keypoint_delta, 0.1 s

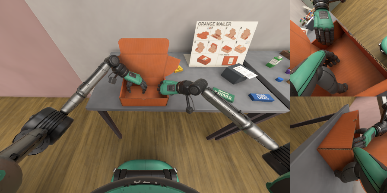R 117 451 386, 3 79 61, -100 0 5, 6, tips 12 37 124, 21 58 124, 4 58 125, -13 59 122, -27 59 109. L -52 453 390, 0 100 0, -100 0 2, 67, tips 15 -6 124, 21 -88 125, 4 -88 126, -13 -88 122, -28 -91 109. Base. Head 0 43. Camera 1255, 0 79 61, 100 0 0

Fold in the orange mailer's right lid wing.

R500501500494499500506499500t500507498i500498500m500497499r500499499l500500500 L500500500496501500505501500t500500500i500500500m500501499r500500500l500500500 B500492500
